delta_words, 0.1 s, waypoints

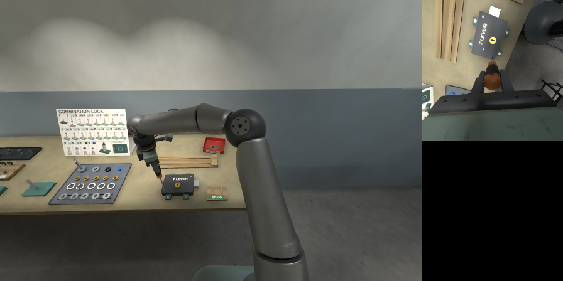R -240 536 443, 3 100 1, 41 0 -91, 31. Camera 750, 0 65 76, 100 0 0

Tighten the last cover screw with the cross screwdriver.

R right 1 near 1 ccw 29 close 9
